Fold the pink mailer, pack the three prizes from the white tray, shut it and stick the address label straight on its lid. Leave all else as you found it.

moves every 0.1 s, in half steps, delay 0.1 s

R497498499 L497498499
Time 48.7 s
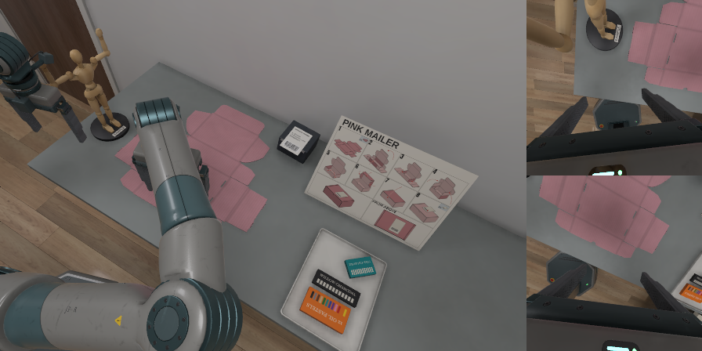C557 R461671343500600500598500478128e485605262 L367683395500600500598500478128e284627404

R497496499 L497496499
R497490499e500490504 L497490499e503494501
R499480498e499482503 L499480498e503484501
R498468497e501470502 L498468497e503472501
R498458497e502460503 L498458497e503462501
R496446497e500448504 L496448497e503450501
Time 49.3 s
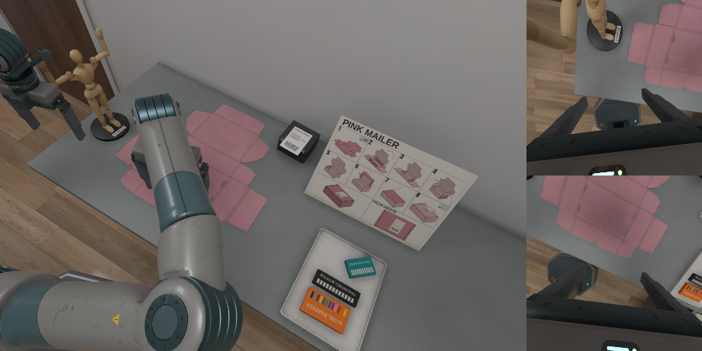C557 R461668343500600500598500478128e485603262 L367680395500600500598500478128e284625404

R497438499e500440504 L497438499e502444499
R497428499e497434504 L497428499e502438499
R497428499e497434504 L497428499e502436499
R496428497e497436504 L497430499e502438499
R498434497e499440503 L497436499e502440499
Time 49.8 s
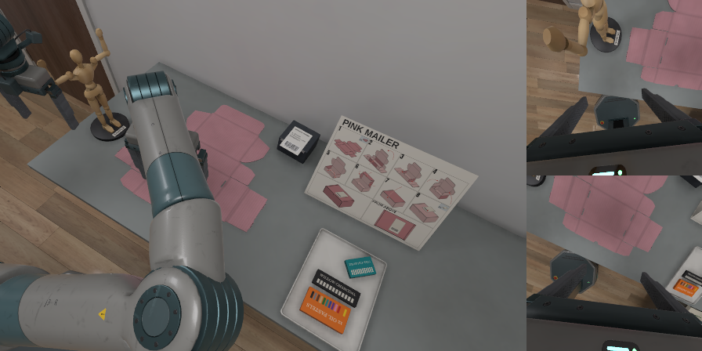C557 R461656343500600500598500478128e485592262 L367668395500600500598500478128e284614403

R499440498e500442504 L497440499e503444501
R499440498e500442504 L499442498e503444501
R497440499e500440504 L498440497e503444501
R496440497e500440504 L498442497e503444501
R496438497e500440504 L496440497e503444501
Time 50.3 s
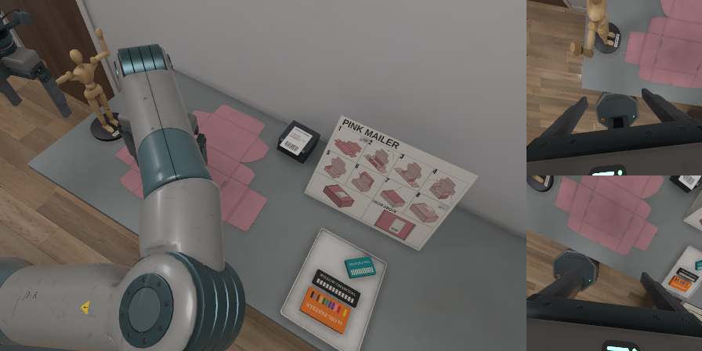C557 R461644343500600500598500478128e485580261 L368656395500600500598500478128e284602403

R496438497e500440504 L497438499e503442501
R497438499e500440504 L497440499e503444501
R497438499e500440504 L497438499e503442501
R497440499e500440504 L496440497e503444501
R496438497e499440503 L496438497e503444501
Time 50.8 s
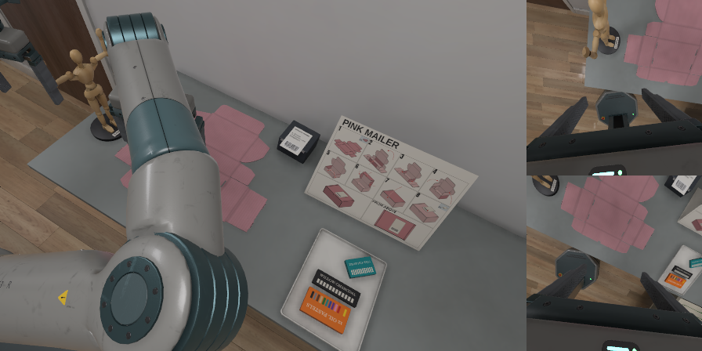C557 R461632343500600500598500478128e485569262 L367644395500600500598500478128e284591403

R498442497e499442503 L496442497e503444501
R498440497e499442503 L497440499e503444501
R498444497e500444504 L497444499e503446501
R497442499e500444504 L497442499e503446501
R497442499e500444504 L499444498e503448501
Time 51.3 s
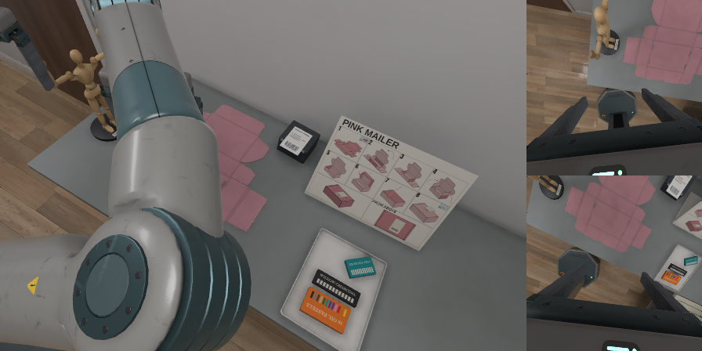C557 R461621343500600500598500478128e485557261 L367633395500600500598500478128e284579403

R497442499e500444504 L498444497e503448501
R496442497e500442504 L496442497e503446501
R496442497e500442504 L496442497e503446501
R496442497e500442504 L496442497e503446501
R496440497e500442504 L497442499e503446501
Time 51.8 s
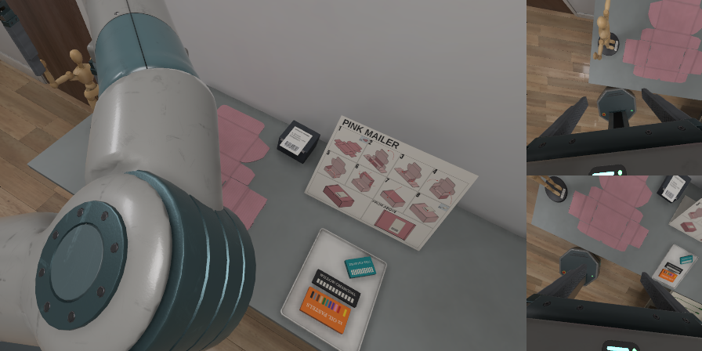C557 R461610343500600500598500478128e485547261 L367622395500600500598500478128e284568403

R496442497e500442504 L497442499e503446501
R496446497e502444503 L497446499e503448501
R496454497e503448505 L496454497e502452503
R497464499e503460505 L496464497e501462502
R499476498e503474505 L496476497
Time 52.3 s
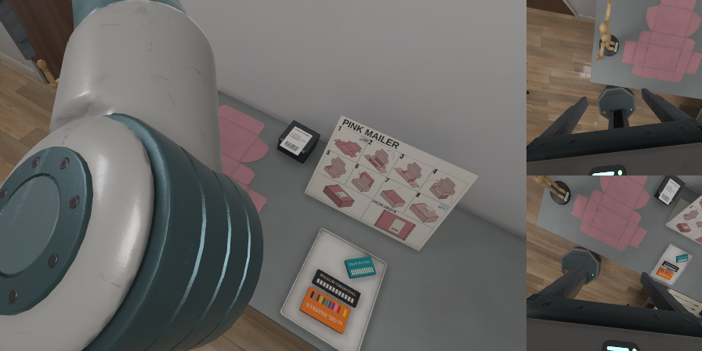C557 R461600343500600500598500478128e485536261 L367612395500600500598500478128e284558403

hold
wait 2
R496496497
hold
hold
B500498499
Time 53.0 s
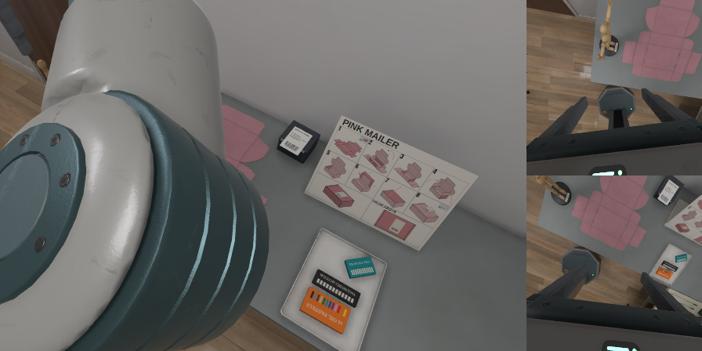C557 R461598343500600500598500478128e485533261 L367610395500600500598500478128e283554404

B499493496
B498484492
B498474487
B497465483
B496458478
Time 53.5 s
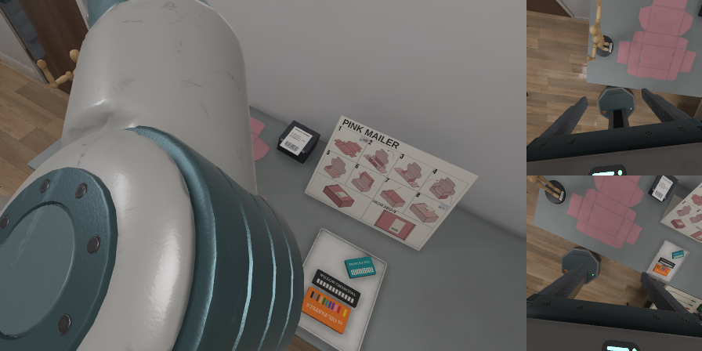C557 R473598336500600500597500475128e495533252 L381610391500600500597500475128e298554402

B494451475
B494446473
B493443471
B493441469
B493439469
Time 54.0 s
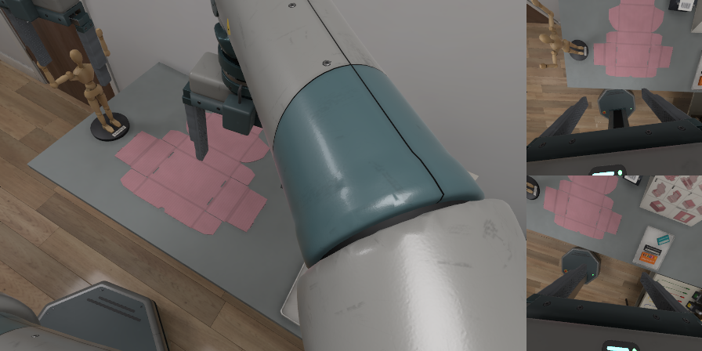C557 R507598309500600500594500465128e519533225 L421610374500600500594500465128e340554394

B493439469
L497498499 B493441470
B494445471
B495450474
B495456477
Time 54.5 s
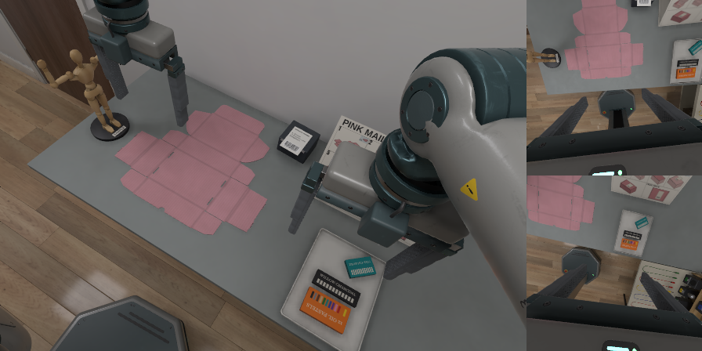C557 R537598281499600500590501455128e538533199 L458610354499600500590500455128e374554384

B496463481
B497472485
B498480490
B499489495
hold
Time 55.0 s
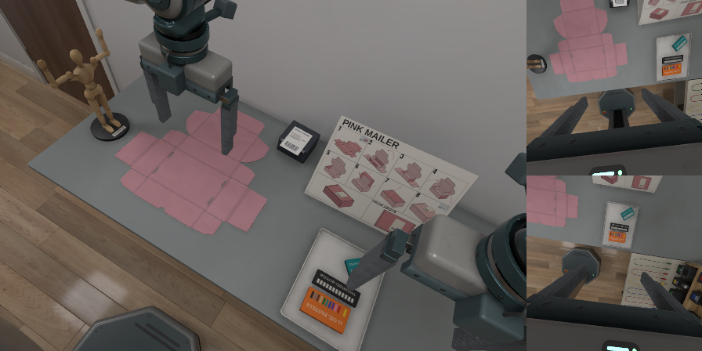C557 R553598264499600500587501450128e551532179 L478610341499600500587501450128e400554374

hold
hold
hold
hold
L500498496
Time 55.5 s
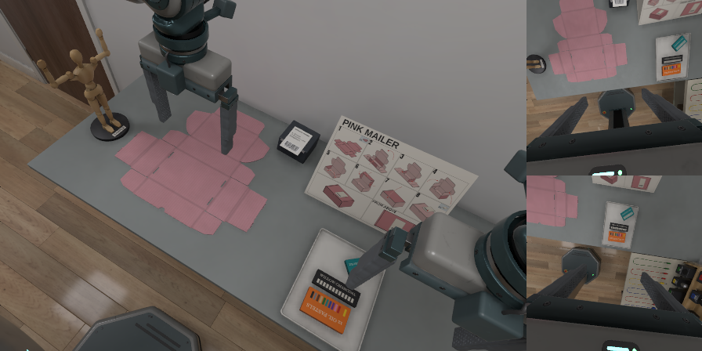C557 R552598265500600500587500451128e551532179 L478610342500600500587500450128e400554374

L496500497
L495500496496498497500
L495504487492494498500
L500506475485492497500e497510504
L504508461479488496500e496512505
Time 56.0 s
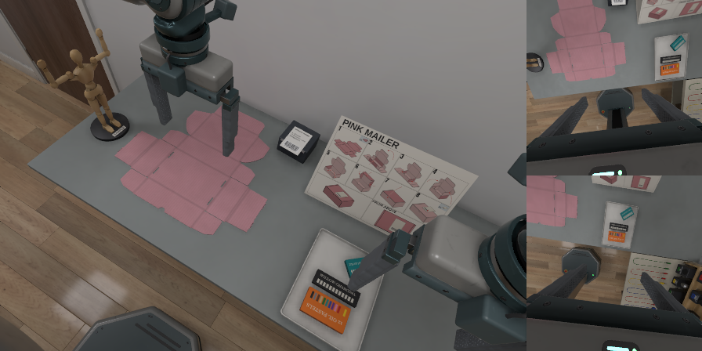C557 R552598264500600500587500450128e551532179 L478611341500600498588498452128e400555374

L508510452474486494500e490514508
L506508442467480493500e488522511
L509506433459476493500e484528513
L509502426453472494500e483532514
L513494420449468494500e481536515
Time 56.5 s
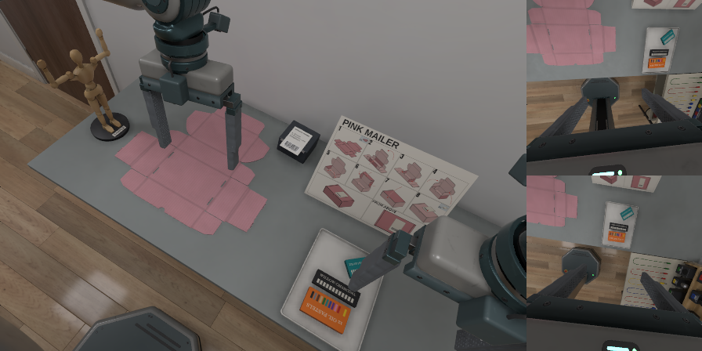C557 R552598264500600500587500450128e551533179 L480613330506597478592487464128e398558376

L516486413442462495500e477540517
L520474409436456499500e477544517
L526462410430452502500e471546518
L529448415423448506500e467548518
L533434424416444510500e469554517
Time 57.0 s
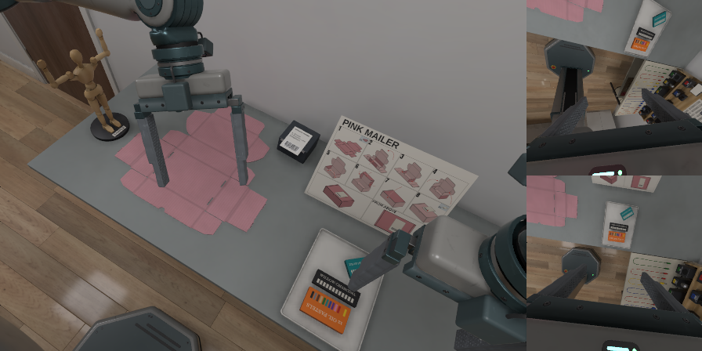C557 R552598264500600500587500450128e551533179 L485608312519578441598478503128e392566380

L541422438410438516500e464556518
L546412456406434520500e461558517
L553404480401432528500e459562516
L558402506397430532500e458566514
L563404536391430538500e452566513
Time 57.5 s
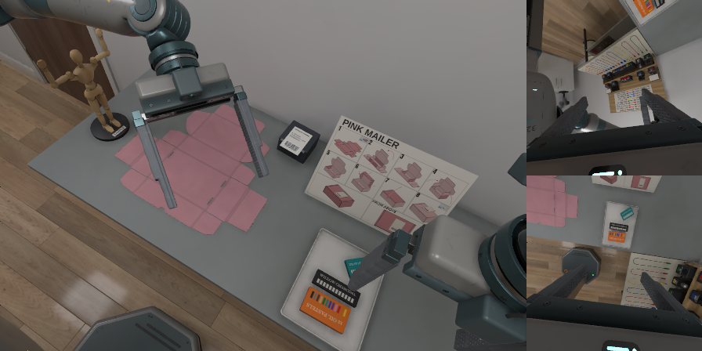C557 R552598264500600500587500450128e551533179 L493594303540542419589505546128e386573382

L566414566386428543500e452564513
L568430597383428549500
L565454626381428553500
L559482652378428556500
L551514673375428558500
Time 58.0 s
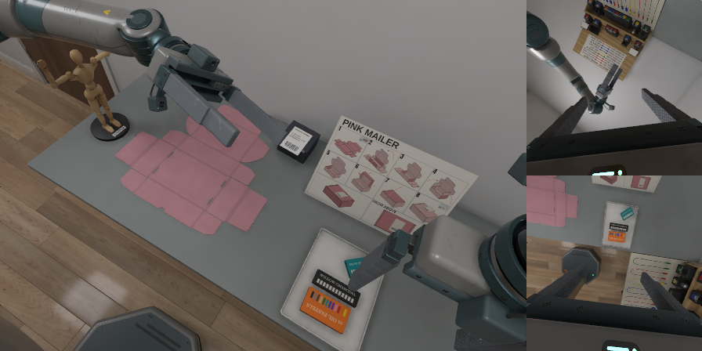C557 R552598264500600500587500450128e551533179 L508579322576497435544575549128e374587385

L538550687374428561500
L519588695372428562500
L500622694375426563500
L477652689376426562500e439560493
L453672679378424561500e441552492
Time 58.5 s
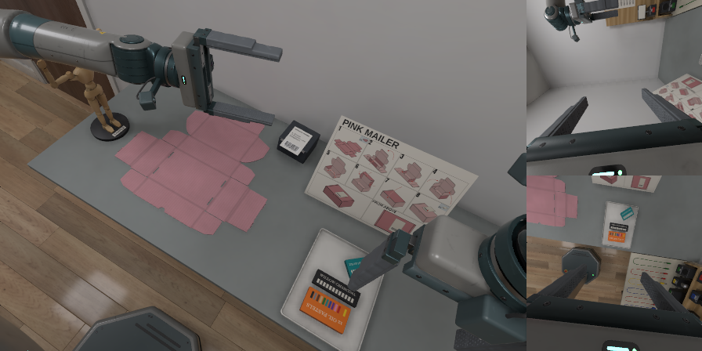C557 R552598264500600500587500450128e551533179 L513592355597497478500599487128e365597385

L428688666384424560500e440550490
L403694647390424557500
L383694631396422556500
L365686612404422553500
L350674592412422551500
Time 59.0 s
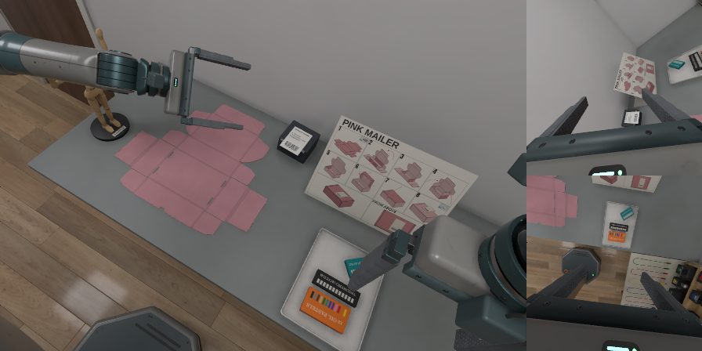C557 R552598264500600500587500450128e551533179 L496632388590539520496552415128e350607383

L338660574419424547500e444524485
L331644555425426546500e448524485
L327630539431428545500e450522484
L326612524437430544500e453518485
L329596510444434543500e456514486
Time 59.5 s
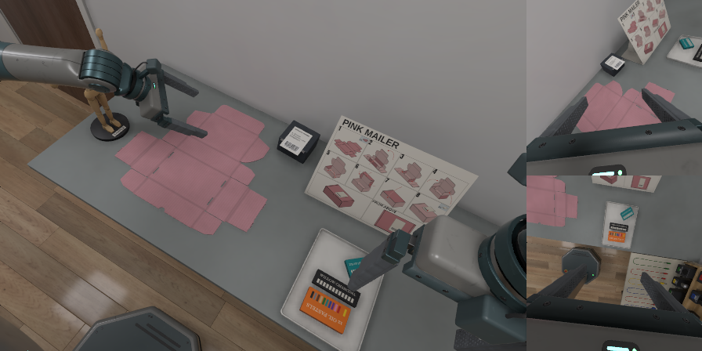C557 R552598264500600500587500450128e551533179 L467659399563573528530511405128e340611380

L334582498450438542500e461510487
L341568490453442540500e463510486
L350556481457446538500e465508487
L360542475462452535500e468508488
L372532471467456535500e474506490
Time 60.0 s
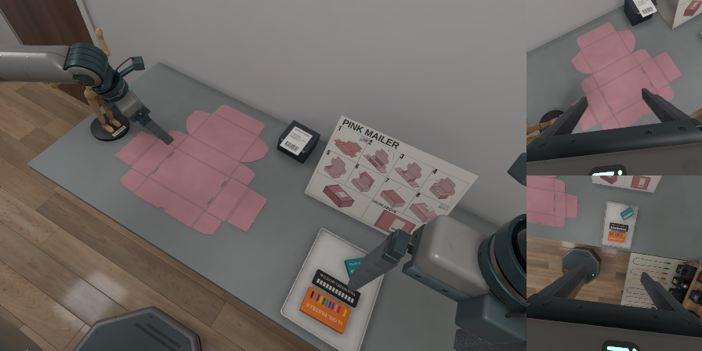C557 R552598264500600500587500450128e551533179 L436674399531593519565494424128e331614377

L383524471472462532500e476506490
L398516472475466530500e480502493
L409512473480472525500e484504493
L425506476482476521500e485502494
L437504478486482517500e488502495
